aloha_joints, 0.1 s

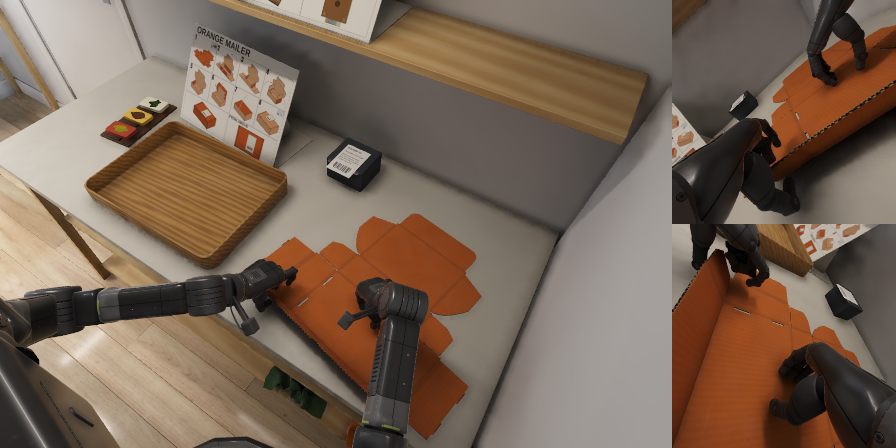R joints 46 6 -36 66 46 -73 -33, 552 -17 20, -3 -7 -100, 47 88 -7, 38, tips 15 21 124, 21 75 126, 4 73 126, -12 73 122, -28 75 109. L joints 14 35 -39 117 -1 -64 49, 452 170 19, 25 -1 -97, -97 5 -25, 31, tips 16 -15 107, 16 -77 107, 6 -44 75, -10 -40 66, -21 -39 60. Torso joints 306. Base. Camera 180 -251 894, 46 42 -78, 68 -73 1
[0.242, 0.615, -0.677, 2.036, -0.025, -1.123, 0.858, 0.32, 0.016, -0.015, 0.107, 0.016, -0.077, 0.107, 0.006, -0.044, 0.075, -0.010, -0.040, 0.066, -0.021, -0.039, 0.060, 0.801, 0.104, -0.626, 1.150, 0.800, -1.267, -0.578, 0.39, 0.015, 0.021, 0.124, 0.021, 0.075, 0.126, 0.004, 0.073, 0.126, -0.012, 0.073, 0.122, -0.028, 0.075, 0.109, 0.306, 0.000, 0.000, 0.000]

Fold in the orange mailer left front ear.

[0.346, 0.654, -0.699, 1.941, 0.160, -0.995, 0.731, 0.31, 0.016, -0.015, 0.107, 0.016, -0.078, 0.107, 0.006, -0.044, 0.075, -0.010, -0.041, 0.066, -0.021, -0.039, 0.060, 0.797, 0.097, -0.647, 1.113, 0.781, -1.270, -0.581, 0.44, 0.015, 0.021, 0.124, 0.023, 0.082, 0.127, 0.003, 0.072, 0.126, -0.012, 0.073, 0.122, -0.028, 0.075, 0.109, 0.306, 0.000, 0.000, 0.000]
